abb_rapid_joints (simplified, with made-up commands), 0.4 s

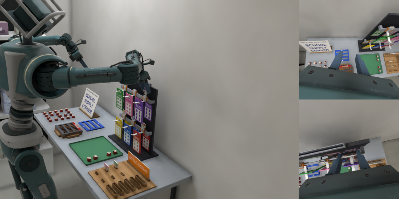R joints 98 33 -93 92 73 -77 61, 586 -138 387, 45 0 -89, 0 -100 0, 43. L joints 92 86 -81 127 -99 67 -152, 443 325 415, 56 -16 -82, -27 -96 0, 40. Torso joints 485. Base. Camera -289 -1354 866, 56 76 -34, 82 -57 7
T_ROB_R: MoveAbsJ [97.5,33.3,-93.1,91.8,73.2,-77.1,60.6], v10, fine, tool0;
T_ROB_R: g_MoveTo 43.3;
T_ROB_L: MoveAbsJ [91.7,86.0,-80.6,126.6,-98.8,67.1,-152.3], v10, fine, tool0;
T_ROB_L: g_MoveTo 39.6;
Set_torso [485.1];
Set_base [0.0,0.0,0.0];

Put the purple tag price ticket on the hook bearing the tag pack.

T_ROB_R: MoveAbsJ [96.5,33.3,-93.4,91.9,72.2,-76.4,61.1], v30, fine, tool0;
T_ROB_R: g_MoveTo 38.8;
Set_base [0.1,0.0,0.0];
